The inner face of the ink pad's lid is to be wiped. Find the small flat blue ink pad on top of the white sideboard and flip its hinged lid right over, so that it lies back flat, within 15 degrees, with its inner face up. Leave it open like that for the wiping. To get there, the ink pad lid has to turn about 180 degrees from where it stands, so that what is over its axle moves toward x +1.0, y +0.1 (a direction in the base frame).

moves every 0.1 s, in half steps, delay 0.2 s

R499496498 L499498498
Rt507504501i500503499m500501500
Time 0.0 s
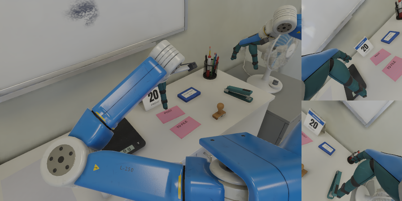C539 R594609446500600500451500587096t515488623i521606624m504606625e681592405 L496605389500600500549500413096t515512623i521394624m504394625e451586313

Rt537527501i501509496m500509499
R501498498t558557487i503525486m500522495
Rt552583467i505531479m500539482
Rt514590452i505531475m500536479
Rt488566462m500524483
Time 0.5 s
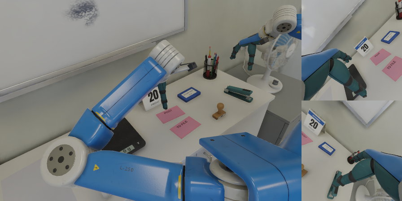C539 R594609446500600500451500587084t561521621i523620618m504621623e682592405 L495605389500600500549500413096t515512623i521394624m504394625e451586313

Ri501504496m500508493
Rt487512494i500499501m501499501
Rt493499505i501489511m501468519
Rt491490513i502484513m501414513
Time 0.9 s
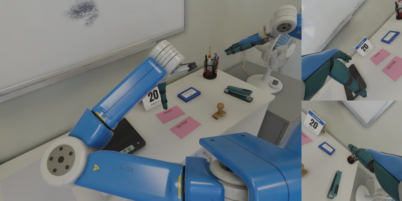C539 R594609446500600500451500587032t562600577i527643599m504651604e682592405 L495605389500600500549500413096t515512623i521394624m504394625e451586313

Rt483483516i503479515m501394471
Rt477481513i502481511m501422442
Rt482487506i501486506
Ri500494502
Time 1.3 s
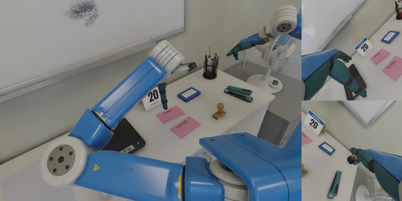C539 R594609446500600500451500587000t548589591i529621617m505552605e682592405 L495605389500600500549500413096t515512623i521394624m504394625e451586313

Rt497497501i500497500m500501493
Rt499498501 Lt500499500i500501500m500501500
R493504498502496501500t499498500 L507504510t500496501i500505501m500505500
R482518497503492503500m500500499 L518514532502500499500i500506501
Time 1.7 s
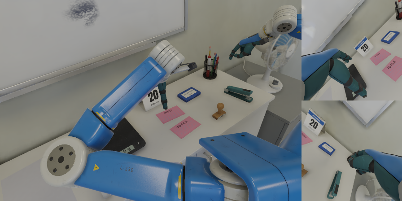C539 R594609446500600500451500587000t534580594i529610621m506540565e682592405 L495605389500600500549500413096t515512623i521394624m504394625e451586313

R470534496504486505500 L532528560503498497500t500493501i500506501m500505500
R462546498506480507500 L540538582505498496500i500504500m500505500
R456554498507476509500 L548544594505498494500t500493501i500503500m500502500
R456556498507476509500 L550546596507498496500t500485502i500510501m500505500
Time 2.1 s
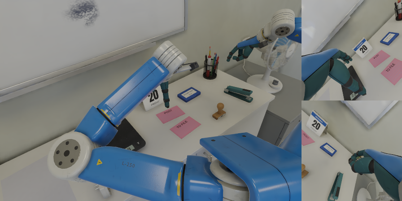C539 R590613446498600502446497584000t533578594i529610621m506540564e681596406 L500609397501600501550500413091t515506624i521401625m504399625e454589323

R458556498507476509500 L550548594507498496500t499500500i500499500m500501500
R460556497509476508500 L548550594507498496500t500503499i500498500m500501500
R460558497509476508500 L545550593507498494500
R460560497507476509500e488554493 L545552593507498494500
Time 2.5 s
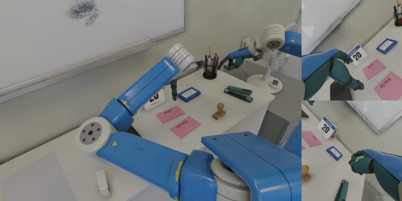C539 R581625446492600505433491574000t533578594i529610621m506540564e679605406 L510619416504600504550501414078t515498626i521406626m504403625e463595338

R462560496507476509500e487556491 L545554593507498496500
R463562496507476509500 L545556591507496496500
R466562497509476508500 L544560589507496496500e561526553
R468562497507476509500 L543562585507498496500e562522549
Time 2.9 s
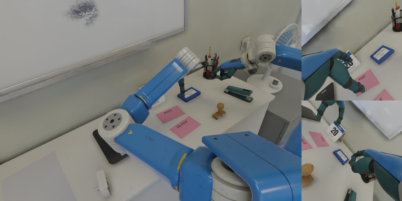C539 R573637446486599508423484561000t533578594i529610621m506540564e677614404 L519629434507599507552502414086t515503624i521403626m504403625e474601350

R470564496507476509500e493526491 L541566584507498496500
R472566498507476509500e500502500 L540572580507498494500
R479558498507480509500e502482508 L532568568507498494500
R485544498506484507500e501478510 L525558549
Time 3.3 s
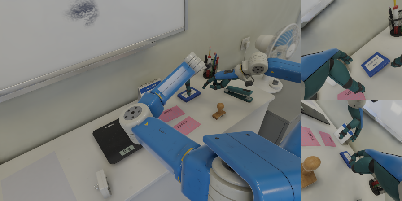C539 R567650446479597510415477547000t533578594i529610621m506540564e675619403 L528642451510599510553503416086t515503624i521403626m504403625e487605359

R491526496504490505500e500482508 L512536528506498498500
Re499492504 L505516509
R499500496 L498502501
hold
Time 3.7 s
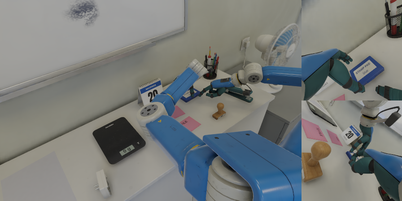C539 R564658446474596511412472538000t533578594i529610621m506540564e676616404 L533653460512598513554504416086t515503624i521403626m504403625e494609362

hold
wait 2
R499494496 L499494496
L498492494
R499494496
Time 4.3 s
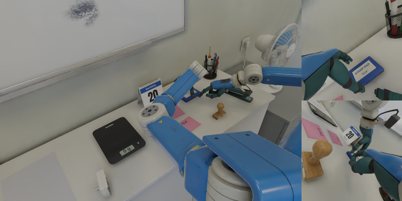C539 R564658446474596511412472538000t533578594i529610621m506540564e676616404 L533653461512598514555505416086t515503624i521403626m504403625e494609362

hold
hold
hold
L501516502
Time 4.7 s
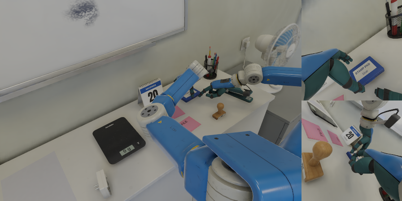C539 R564658446474596511412472538000t533578594i529610621m506540564e676616404 L532652460512598514555505416086t515503624i521403626m504403625e493609362

L502534506498500499500
L501540504
L501528502500500500500
L499518498
L499510496
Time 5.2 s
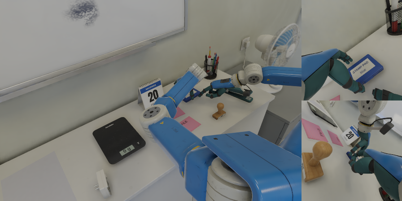C539 R564658446474596511412472538000t533578594i529610621m506540564e676616404 L533658461513598512555503416086t515503624i521403626m504403625e496612362

L499504496
hold
hold
R493514506501498498500e490496509 Lt500487500i500511500m500512500
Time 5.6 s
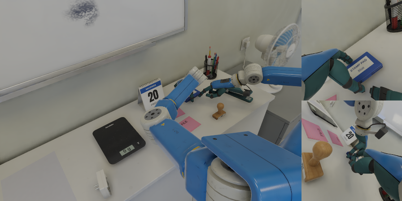C539 R564658446474596511412472538000t533578594i529610621m506540564e676616404 L533661461512598513555504416086t515503624i521403626m504403625e496613362

R489528513e484490517 L499500498
R486534517e481488520 Lt500487500i500510500m500512500
R485528513e482490518 Lt500493500i500504500m500505500
R484520511e482492516 Lt500490501m500502500
R485514513e482494516 Lt501473498i500514499m500508499
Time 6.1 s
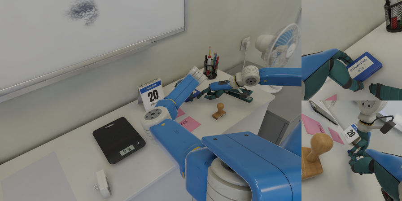C539 R562663448475596511411473537000t533578594i529610621m506540564e673614407 L533660461513598513555504416069t515496624i521412626m504413625e496613362

R487506512e482492516 Lt502458493i499525497m500513498
R489502512e487492512 Lt503454490i499527496m500515497
R492498509e489488512 Lt503454489i499528496m500517497
R493498506e491486511
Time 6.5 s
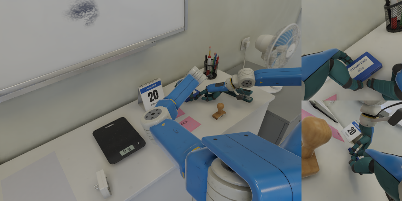C539 R560666451475596511411473537000t533578594i529610621m506540564e670612410 L533660461513598512555503416066t515494624i521413625m504413625e496613362

R495492504e495484510 Li500529496
R497486503e496484507
R497482503i499502499e495478510
R497478503i499503499e496476509
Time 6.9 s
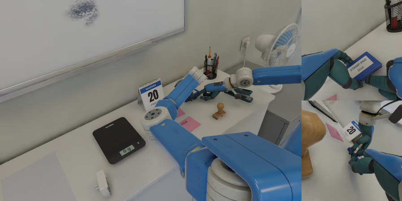C539 R559666452475596511411473537000t533578594i529608622m506540564e669610412 L533660461513598512555504416065t515493624i521413625m504413625e496613362

R495478504i499504499e496476509
R495474504e496480507
R493470506i499507498e496480507
R493470506 Lt501457490
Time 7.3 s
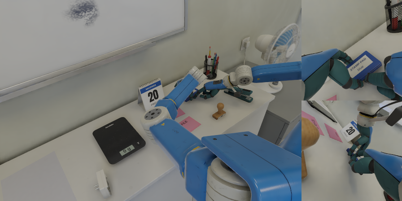C539 R558664453476597511411474537000t533578594i529604623m506540564e668605414 L533660462513598513555504416065t517493624i521413626m504413625e496612362

Ri498506498
R498494501i499506497
hold
Ri499506497
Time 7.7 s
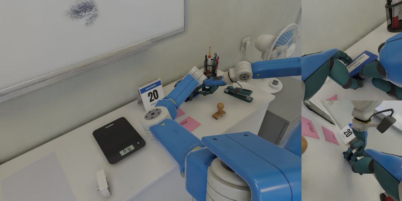C539 R557659454475596511411473536000t533578594i529609622m506540564e668603414 L532660461512598513555504417065t516493624i521412626m504413625e496613362

Ri499504498
hold
hold
Re494478508
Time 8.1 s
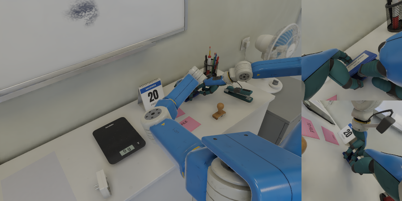C539 R557659454475596511411472536000t533578594i529611621m506540564e668603414 L532660461512598512555504417065t516493624i521412626m504413625e496613362

Re491456513
Ri499502499e486442517
Re484446515
Re483450513
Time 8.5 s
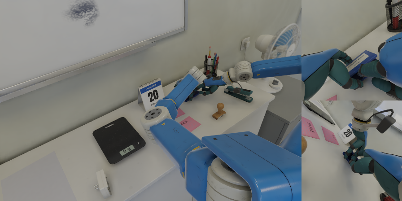C539 R557659454475596511411472536000t533578594i529611621m506540564e667596416 L532660461512598512555504417065t516493624i521412626m504413625e496612362

Ri499502500e481450514
Re481454512 Lt500456490e500504500
Re478460510
Re481462507
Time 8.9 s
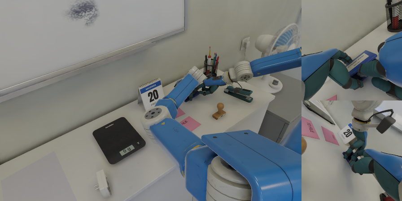C539 R557659454475596511411472536000t533578594i529610621m506540564e664587418 L532660461512598512555504417065t516493624i521412626m504413625e496613362

Re479466508
Re479470508
Ri499503499e479472508
R500500500 Lt500477498i499515499m501508499
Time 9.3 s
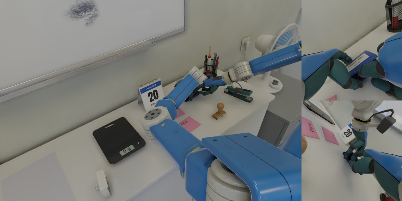C539 R557659454474596511411472536000t533578594i529610622m506540564e661580420 L533660461513598512555503417065t516493624i521413626m504413625e496612362

R500496500i499503498e487486504 L501498498t501500500i500500501m500501500
Ri499502499e488488503 L501496498t500502500i500498500m500498500
R498494501i499501499 L501494498t500504499i500497500m500496500
R498494501 L501492496t500511499i500491500m500489500
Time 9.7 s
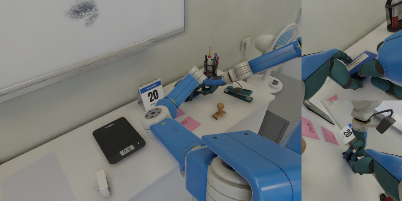C539 R557659455475596511411472537000t533578594i528612621m506540564e659576420 L533660461512598512555503417069t516495624i521410626m504413625e496612362

R498492501i500499500 L499490498t500515499i500485498m500485500
R499492498i501498501 L496478495t500510500i500488499m500492500
R498490499 L493458490t499502501i500498500
R495488504 L486438479t499497501i500504501
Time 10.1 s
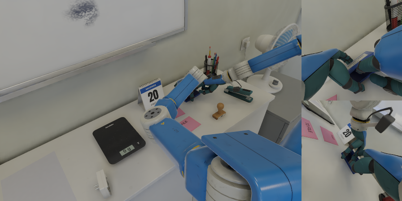C539 R557658455475596511411473537000t533578594i528612620m506540564e658575420 L533660461512598513555504416094t516508624i521399625m504400625e496611362

R491482507 L479428469t499497501
R489476512 L469428457t500498500
R484470517 L464432448
R479468527 L458438441t500499500e440478465
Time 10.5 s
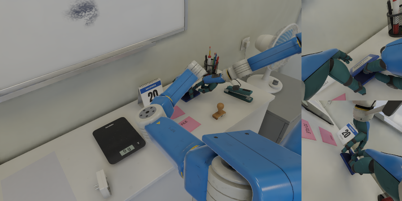C539 R556656456475596511411473537000t533578594i529610621m506540564e656572421 L530649457512598513555504416092t515507625i521400626m504400625e488608360

R471468535 L455446438
R467472543 L458454441
R462478548 L465466452
R461490551 L479480469
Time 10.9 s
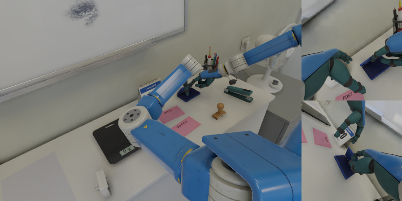C539 R552651462475596511411473537000t533578594i529610621m506540564e647564422 L522638447512598513555505416091t515506625i521400626m504400625e477604352

R459500553 L489490484
R461512551
R465520545
R475518530
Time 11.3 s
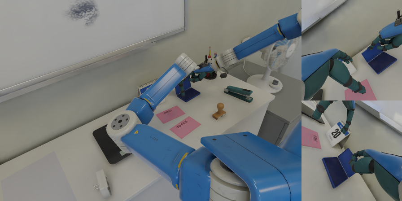C539 R544649473475596510411473537000t533578594i529610621m506540564e632561424 L518634441512598513555504416090t515506625i521400626m504400625e474604349

R487508514
hold
hold
hold
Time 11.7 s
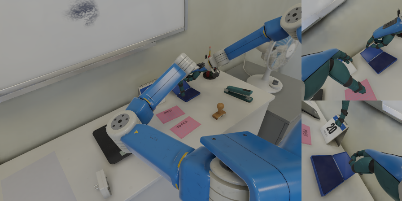C539 R540653479475596510411473537000t533578594i529610621m506540564e626563425 L518634442512598513555504416090t515506625i521400626m504400625e474604349

R511482487
R521462477
R536442465
R547434455
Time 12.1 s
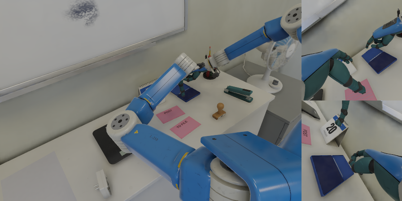C539 R541651477475596511411473537000t533578594i529610621m506540564e629561424 L518634442512598513555504416090t515506625i521400626m504400625e474604349

R558436448
R562442447
R564448446
R564454446
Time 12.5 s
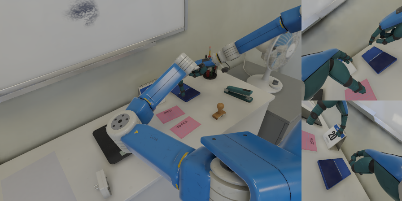C539 R550640469475596511411472537000t533578594i529610621m506540564e642551419 L518634442512598513555504416090t515506625i521400626m504400625e474604349

R555464453
R542474465
R521486479
hold
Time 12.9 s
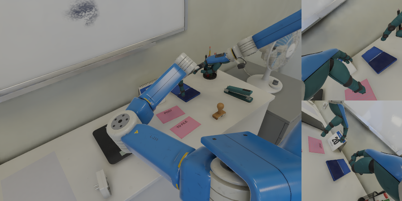C539 R562632460475596511411472537000t533578594i529610621m506540564e654544411 L518634442512598513555504416090t515506625i521400626m504400625e474604349

R499496498
hold
hold
hold
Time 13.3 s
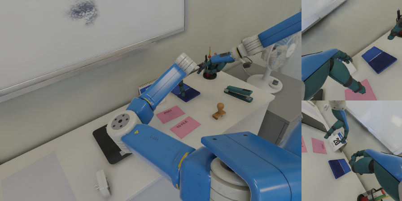C539 R564631458475596511411473537000t533578594i529610621m506540564e654543410 L518634442512598513555504416090t515506625i521400626m504400625e474604349

hold
hold
hold
hold
